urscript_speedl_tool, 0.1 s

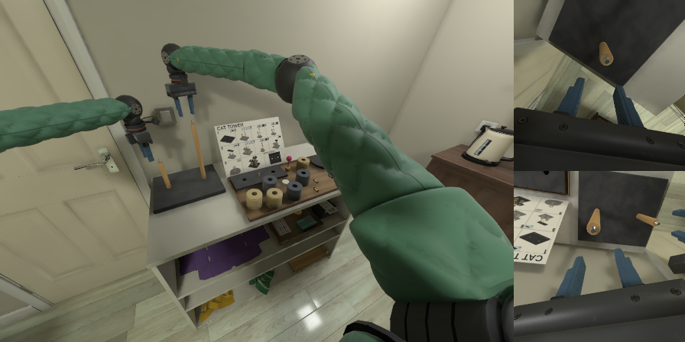R -317 226 786, 0 100 0, -69 0 -72, 44. L -476 380 656, 0 100 0, 75 0 -66, 44. Base. Head -22 34. Camera 1466, 0 57 82, 100 -1 0

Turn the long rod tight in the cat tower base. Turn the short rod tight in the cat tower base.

speedl(in_tool([0.007, -0.001, 0.003, 0.00, 0.00, 0.00]), a=5) # right
rq_move(152) # right
speedl(in_tool([0.003, -0.002, 0.004, 0.00, 0.00, 0.00]), a=5) # left
rq_move(152) # left
set_base([0.000, 0.000, 0.00])
set_head([0.00, 0.00])
